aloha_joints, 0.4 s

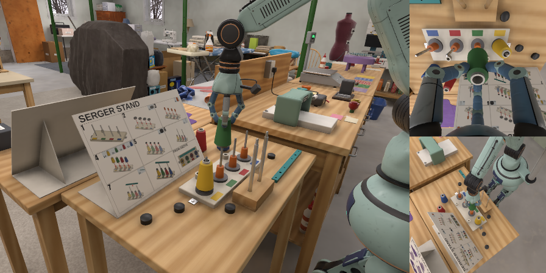R joints -22 19 99 -3 56 -40, 446 180 230, 0 0 -100, 45 89 0, 34, tips 0 -25 146, 22 12 146, -22 12 146. Torso joints 279. Camera 38 811 505, 55 -73 -41, -78 -62 5
[-0.381, 0.327, 1.722, -0.055, 0.969, -0.698, 0.24, 0.000, -0.025, 0.146, 0.022, 0.012, 0.146, -0.022, 0.012, 0.146, 0.279]

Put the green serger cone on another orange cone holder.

[-0.380, 0.344, 1.732, -0.053, 0.945, -0.699, 0.14, 0.000, -0.011, 0.140, 0.005, 0.002, 0.138, -0.006, 0.003, 0.138, 0.280]
